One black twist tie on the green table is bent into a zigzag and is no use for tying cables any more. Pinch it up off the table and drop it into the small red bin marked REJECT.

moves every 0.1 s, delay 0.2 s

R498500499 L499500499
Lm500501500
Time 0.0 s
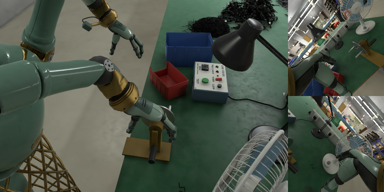C542 R506612339500600500598501482081t513490603i518589604m503590605e448551301 L486614428500600500402500518081t513510603i518411604m503411605e452542390

Li498500500m500516499
L498499499i497500500m500537488
Li496500500m501547468
Li497500500m502535463
Lm501515473
hold
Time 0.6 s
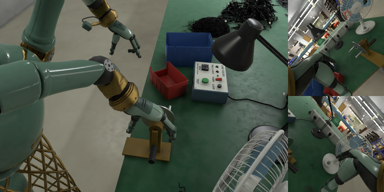C542 R506612339500600500598501482081t513490603i518589604m503590605e448551301 L486614428500600500402500518062t513510603i514411604m504460577e452542390

Lm500501494
Lt500499500i500501500
R497500495 L499505498500500499500t500492501i499508501
R495501488 L499513495500499497500t500489498i499513494
R492502479 L504521489499498496500t500486492i500515488
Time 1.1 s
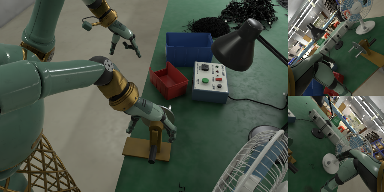C542 R505612338500600500598501482081t513490603i518589604m503590605e448550300 L486615428500600500402500518056t513508604i513414605m505464563e453542391

R489503472 L511526483499498496500t500487487i501511487
R488504466 L521524476500498496500t500490489i501509492
R487504461 L530519471500497496500t501490493i501510497
R486504462 L537512469500497495500t501491498i501511500
R487504467 L540505469499497495500t500494499i500505500e507510481
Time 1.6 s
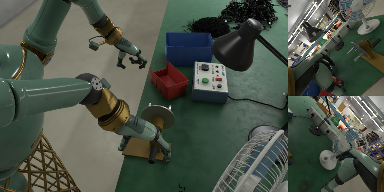C542 R500614323500600501598500482081t513490603i518589604m503590605e442549287 L496627418507600499401507513026t513488591i514435591m505464563e459547388

R490503475 L540501469499497495500i500504500e501505489
R492502483 L540499470499497496500e502506489
R494500490 L540498469499497496500
R497500496 L541498468500497496500t501497500
L540499466500498497500i500501500
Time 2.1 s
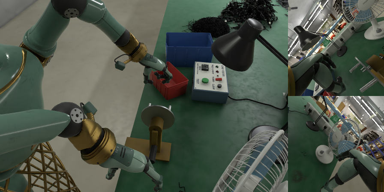C542 R496615310500600501598500482081t513490603i518589604m503590605e435550277 L518628401513599499401513507016t513482590i514442591m505464563e461551379

L538501464499498498500t501496500
L535505463499497498500t500496499i501506498m500500499
L532510461500497499500t500499500i500501500
L526516460500498500500t500495498i501505498m500500499
L520521460500498500500t500501500i500497501m500500501
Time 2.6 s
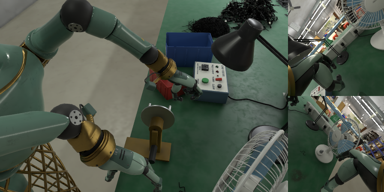C542 R496615310500600501598500482081t513490603i518589604m503590605e435550277 L538632381514599500401514502010t514477590i515446591m505464562e466558377

L512527463499498500500
L503533466499497501500i499497501
L494538468500498502500e509535483
L488540471500499502500e505535482
L483542476499500502500e503534484
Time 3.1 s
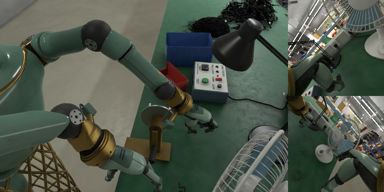C542 R496615310500600500598501482081t513490603i518589604m503590605e435550277 L544648361511599501401511498012t514478590i514443591m505464563e474573374

L479543479499500503500e503532491
L478539484499500504500e504529497
L480533489499500504500e505525503
L483526492500501504500e506522507
L487519495500501504500e505518508
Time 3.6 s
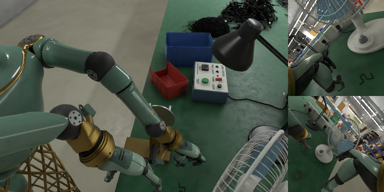C542 R496615309500600501598500482081t513490603i518589604m503590605e435550277 L534670350504600500400504497012t514478590i514443591m505464563e475588369

L491511498e503512506
L494504500
hold
hold
hold
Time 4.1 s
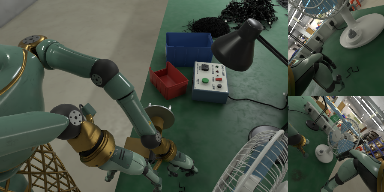C542 R496615309500600501598501482081t513490603i518589604m503590605e435550277 L531676348500600500400500498012t514478590i514443591m505464563e476592371

hold
hold
R498500502 L496499504
hold
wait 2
L497500502t500497500i500503500
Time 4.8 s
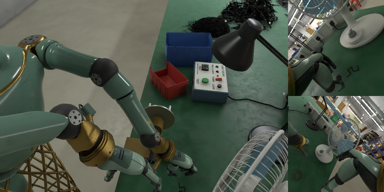C542 R496615310500600501598500482081t513490603i518589604m503590605e435550277 L531675348501600500400501498012t514478590i514443591m505464563e476591370

L497502502500499500500t500494498i501506498m500500499
L496504501t500497500i500503500m500499500
L496505501499499500500t501493498i501507497m500499499
L497505501499498500500t500502501i500499501m500499500e502509506
L497505501t500498499i500504499
L497505502500499500500t500503502i500497502m500500501
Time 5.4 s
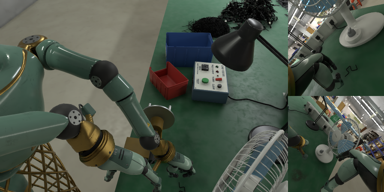C542 R496615310500600501598500482081t513490603i518589604m503590605e435550277 L530678348500600500400500496003t515472589i515449590m505463562e476593371

L497506502500499500500t500502501i500498501
L497505501500498500500t500502501
L497505501
L497505501500499500500
L497505501500499500500
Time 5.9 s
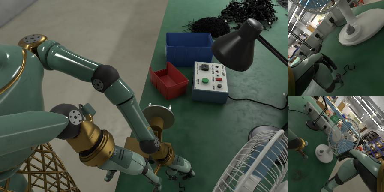C542 R496615310500600501598501482081t513490603i518589604m503590605e435549277 L530681347500600500400500493007t515475590i515447592m505463563e476597371

L497504501500499500500
L497504501499498500500
L497505501
L497505502
L497505502
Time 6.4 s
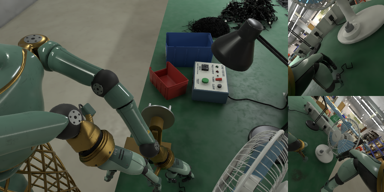C542 R496615310500600501598501482081t513490603i518589604m503590605e435549277 L530684347499600499400499491007t514475590i515447592m505463563e475601371

L498505502
L497505502
L497504502
L498505501
L498505502
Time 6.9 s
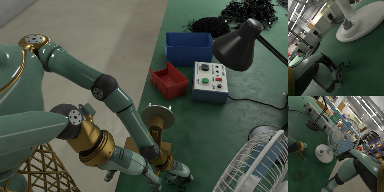C542 R496615310500600501598501482081t513490603i518589604m503590605e435549277 L530687347499600499400499491007t514475590i515447592m505463563e475605371

L497505502
L497499502i499499501
hold
hold
hold
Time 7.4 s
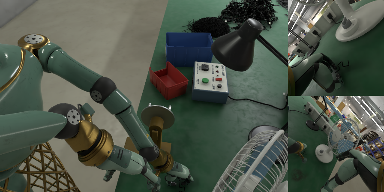C542 R496615310500600501598501482081t513490603i518589604m503590605e435550277 L530688347500600499400500491007t515475590i515447591m505463563e474607371

hold
hold
hold
L497500502i499498501
hold
hold
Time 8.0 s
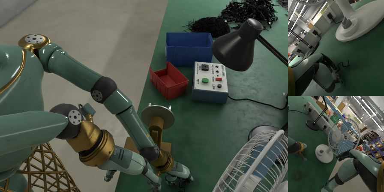C542 R496615310500600501598500482081t513490603i518589604m503590605e435550277 L530688347500600499400500491007t515475590i515447591m505463563e474606371

Lt500495500i500504501
hold
Li500505500
Lt500498500i501505500
Lt500498500i501505500
Lt500498500i500504500
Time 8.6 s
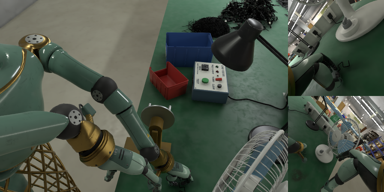C542 R496615310500600501598501482081t513490603i518589604m503590605e435550277 L530688347500600499400500491001t515470590i515451591m505463563e474606371

Lt500497500i500504500
Lt500496500i500504500
Lt500496500i500504500
L497501502t500496500i501504500
Lt500496500i501504499
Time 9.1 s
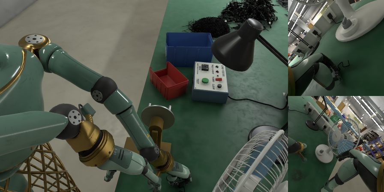C542 R496615310500600501598500482081t513490603i518589604m503590605e435550277 L530688347500600499400500491000t515467591i516456591m505463563e474606371

L496501502t500495500i501505499
L497501502t500498499i500502499
Lt500496497i500505497m500500497
L497501502t501495496i501506496
Lt501495497
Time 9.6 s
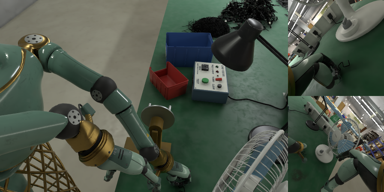C542 R496615310500600501598500482081t513490603i518589604m503590605e435550277 L530688347500600499400500491000t515465592i516457592m505463563e474606371

Lm500500497
hold
Lm500500497
L497497501m500500497
L497494501
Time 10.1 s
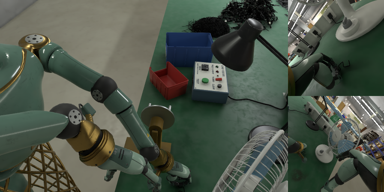C542 R496615310500600501598501482081t513490603i518589604m503590605e435550277 L530688347500600499400500491000t516466591i518457592m505463558e474606371

L497492502m500500498
L497490502
L497488502
L497486502
L497484502e504487504
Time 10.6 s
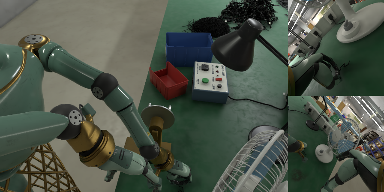C542 R496615310500600501598501482081t513490603i518589604m503590605e435549277 L530684347500600499400499491000t516466591i518457592m505463555e475601371

L497481502e505485506
L497484502e503487505
hold
hold
hold
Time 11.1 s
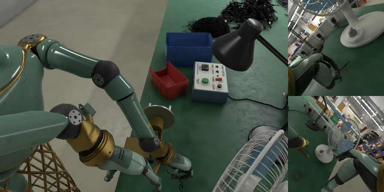C542 R496615310500600501598501482081t513490603i518589604m503590605e435550277 L530676347500600499400500491000t516466591i518457592m505463554e476593372

hold
L505494507501501499500
L512489514
L518486523
L521484531
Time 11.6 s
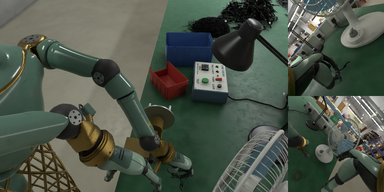C542 R496615310500600501598501482081t513490603i518589604m503590605e435550277 L532675348500600500400500492000t516466591i518457592m505463554e477592374

L521481538
L519479544
L515479548500498499500
L510480549500495499500
L505481550501494499500e501489531
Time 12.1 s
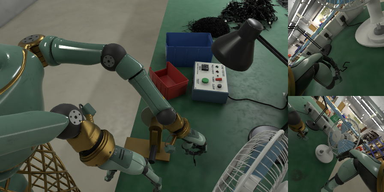C542 R496615310500600501598501482081t513490603i518589604m503590605e435550277 L544665368500600500400500491000t516466591i518457592m505463554e481586389

L502482550501493499500e499490532
L499483551501492499500
L496484552501492499500
L493485551501493498500
L491487551501493498500
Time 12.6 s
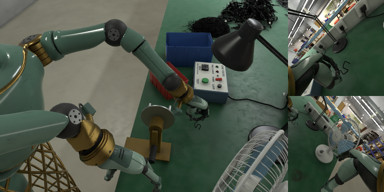C542 R496615310500600501598501482081t513490603i518589604m503590605e435550277 L547655396502600501402502479000t516466591i518457592m505463554e480577405

L489488551501493499500
L487490551501492499500
L485492551501492499500e489499527
L484494550501493499500e487501528
L484496550501493499500e488504526
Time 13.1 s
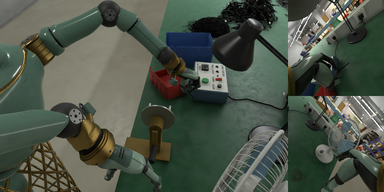C542 R496615310500600500598501482081t513490603i518589604m503590605e435550277 L543649424504600501406505466000t516466591i518457592m505463554e473572420

L483499550502493499500e488507524
L482502550502492499500
L481506549501492499500
L482511547501493499500
L484517544501493499500
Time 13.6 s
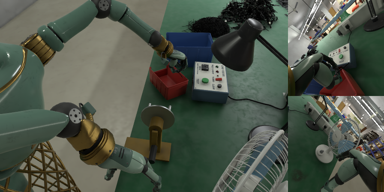C542 R496615310500600500598501482081t513490603i518589604m503590605e435550277 L534648453506600503412507453000t516466591i518457592m505463554e465575434

L487521537501493499500
L489523528501494499500
L493520518501496499500
L495515510501497499500
L496508503
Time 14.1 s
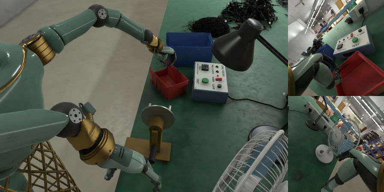C542 R496615310500600500598500482081t513490603i518589604m503590605e435550277 L528659474507600504418508443000t516466591i518457592m505463554e462589440

hold
hold
hold
L497499498
hold
